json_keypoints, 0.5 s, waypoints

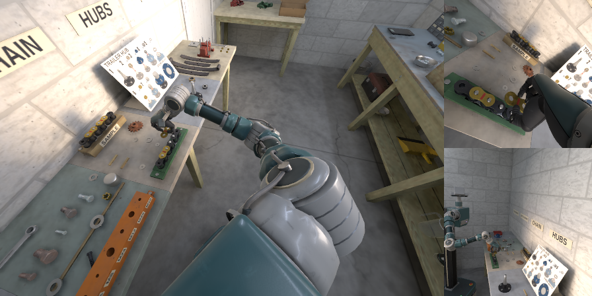R 596 -161 110, -1 1 -100, 86 51 0, 10, tips 18 28 107, 18 63 108, 7 44 65, -10 43 57, -22 41 52. Base. Camera 105 -52 637, 40 -37 -84, -68 -73 0
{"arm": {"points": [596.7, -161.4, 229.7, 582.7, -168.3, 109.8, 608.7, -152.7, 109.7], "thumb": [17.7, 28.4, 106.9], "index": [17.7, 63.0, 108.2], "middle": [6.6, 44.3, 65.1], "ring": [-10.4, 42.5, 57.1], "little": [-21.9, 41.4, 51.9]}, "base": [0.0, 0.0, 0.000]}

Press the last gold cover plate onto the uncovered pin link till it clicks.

{"arm": {"points": [596.4, -162.5, 211.2, 586.7, -166.8, 91.3, 603.8, -156.3, 91.2], "thumb": [17.3, 30.6, 105.0], "index": [18.6, 57.7, 105.9], "middle": [6.6, 44.3, 65.0], "ring": [-10.6, 42.8, 57.0], "little": [-21.2, 40.6, 52.6]}, "base": [0.0, -0.2, 0.000]}
